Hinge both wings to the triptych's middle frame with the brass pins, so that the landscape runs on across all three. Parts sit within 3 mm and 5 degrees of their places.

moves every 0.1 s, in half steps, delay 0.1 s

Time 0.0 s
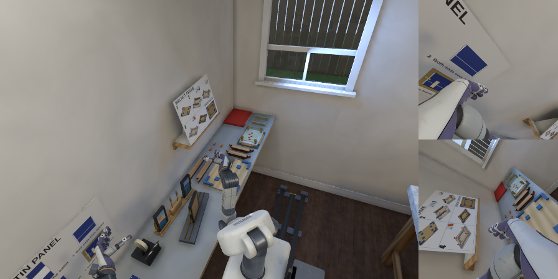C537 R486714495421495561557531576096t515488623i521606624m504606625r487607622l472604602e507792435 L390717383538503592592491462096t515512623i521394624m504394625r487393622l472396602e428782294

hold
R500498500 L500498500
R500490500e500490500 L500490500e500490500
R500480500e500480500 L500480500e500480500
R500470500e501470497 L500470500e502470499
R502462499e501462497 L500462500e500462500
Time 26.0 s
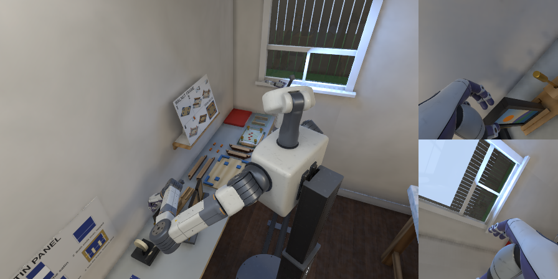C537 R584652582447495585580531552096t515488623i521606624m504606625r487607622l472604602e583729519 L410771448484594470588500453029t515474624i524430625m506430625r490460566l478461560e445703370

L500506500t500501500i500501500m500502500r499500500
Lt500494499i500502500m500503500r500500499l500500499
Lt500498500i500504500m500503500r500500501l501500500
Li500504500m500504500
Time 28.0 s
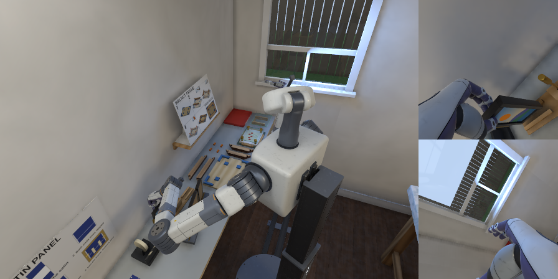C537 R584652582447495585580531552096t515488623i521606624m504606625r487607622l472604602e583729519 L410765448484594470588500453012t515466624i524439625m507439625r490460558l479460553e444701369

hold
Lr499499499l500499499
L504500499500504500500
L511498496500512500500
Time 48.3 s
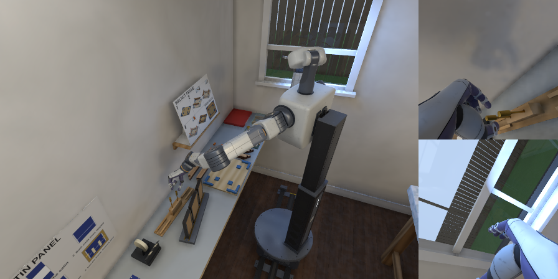C537 R632652683447495585580531552096t515488623i521606624m504606625r487607622l472604602e632729619 L430769486489588453597500477015t515475624i515432625m506457575r490460566l478461559e495676446

L500534500499502503500t500496499i500504499m500500499r500500499
L500530500t500497500i500503500r499500500
L500518500500500500500t500497499i500503499r500500499
L500506500t500500501i500500501r500500501
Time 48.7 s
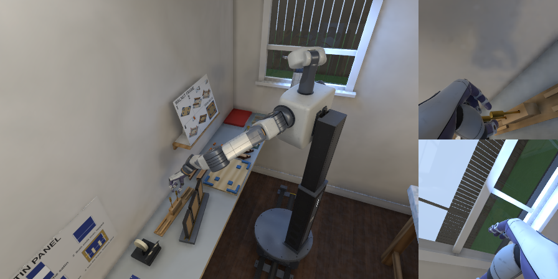C537 R632652683447495585580531552096t515488623i521606624m504606625r487607622l472604602e632729619 L430775486488588453597500476010t515471624i515435625m506457574r490460566l478461559e494679448

Lt500498500i500503500r500500499
Lt500498501m500500501r500500501
Lt500496500i500505500
Lt500496500i501504500
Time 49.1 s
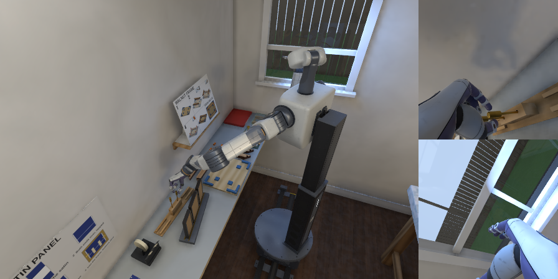C537 R633652683447495585580531552096t515488623i521606624m504606625r487607622l472604602e632729619 L430775486489588453597500477006t515469624i515438625m506457574r490460566l478461559e494679448

Lt500495500i501504500
Lt500496500i501505500
Lt500499500i500501500
Lt500496498i500505498m500500499r500500498
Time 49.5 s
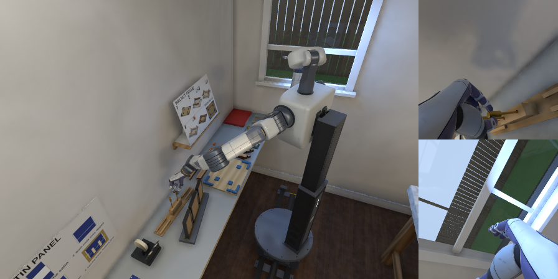C537 R633652683447495585580531552096t515488623i521606624m504606625r487607622l472604602e632729619 L430775486489588453597500477002t515466625i516441626m506457574r490460566l478461559e494679448

Lt501492497i501508497m500500497r500500497l501499497
L500498500
L500488500t500491498i501508498m500500497r500500497
L500474500m500500497r500500497l501499498
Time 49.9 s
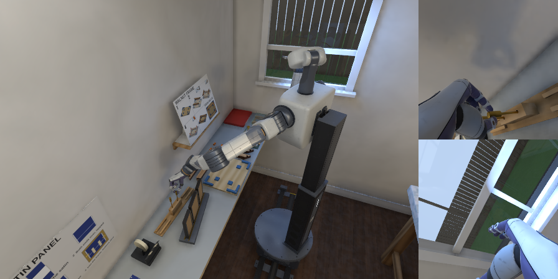C537 R632652683447495585580531552096t515488623i521606624m504606625r487607622l472604602e632729619 L430775486489588453597500476001t515465624i516442625m506457572r490460564l479461557e494678448

L500462500t500492498m500500497l501499498
L502454499m500500497r500500497l500500498
L502450499m500500497l500500498
L500452500m500500497r500500497l500500498
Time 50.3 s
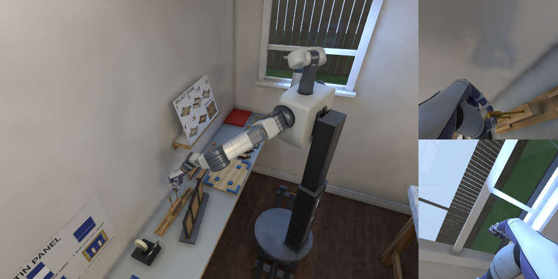C537 R633652683447495585580531552096t515488623i521606624m504606625r487607622l472604602e632729619 L430767485489588453597500477001t515465624i516442626m507456568r490460560l479460554e496674444

L500460500
L500470500m500500497r500499498l500499498
L500482500
hold
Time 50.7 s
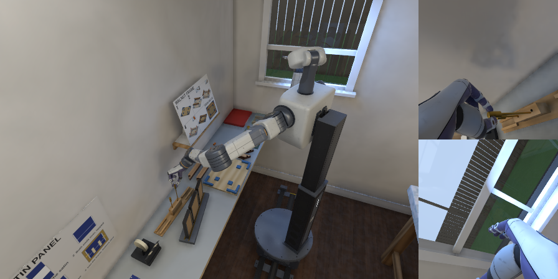C537 R633652683447495585580531552096t515488623i521606624m504606625r487607622l472604602e632729619 L430759486488588453597500476001t515465624i516442626m507456565r490459558l479459552e497672442

Lm500499498r499499499l500499499
hold
hold
L503484501r500499499
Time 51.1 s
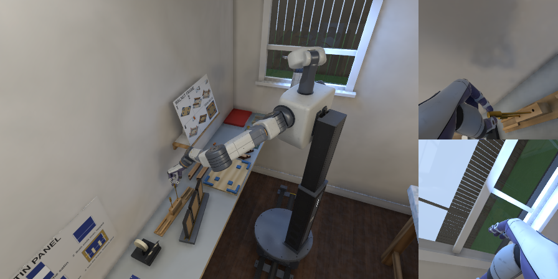C537 R632652683447495585580531552096t515488623i521606624m504606625r487607622l472604602e632729619 L430759486489588453597500477001t515465624i516442626m507455563r490458557l478458551e497672442

L508464499
L519436499
L533418496
L548410496
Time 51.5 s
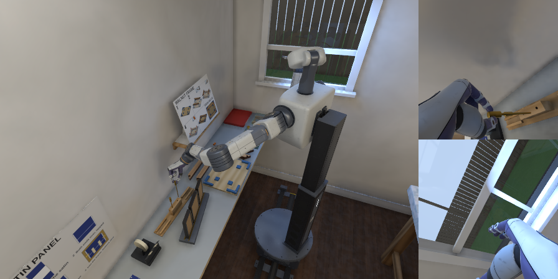C537 R632652683447495585580531552096t515488623i521606624m504606625r487607622l472604602e632729619 L434748485488588453597500476001t515465624i516442626m507455563r490458556l478458551e500667437

L562412495
L573422495
L581436492
L585464493e536480467
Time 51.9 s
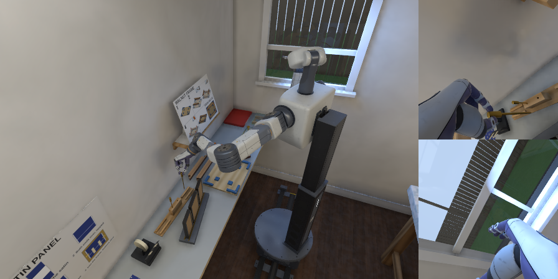C537 R633652683447495585580531552096t515488623i521606624m504606625r487607622l472604602e632729619 L448732484488588453597501476001t515465624i516442626m507455563r490458556l478458551e508660428

L580492495e528490474
L557516497
L531524497
L510518498
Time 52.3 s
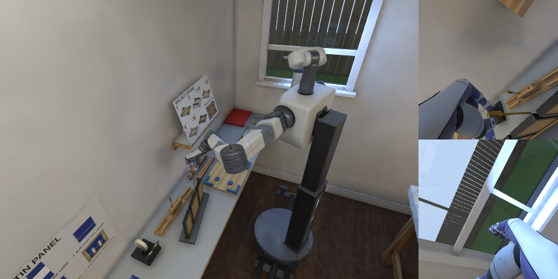C537 R633652683447495585580531552096t515488623i521606624m504606625r487607622l472604602e632729620 L461732483488588453597501476001t515465624i516442626m507455563r490458556l478458551e512659425

L504510500
hold
hold
hold
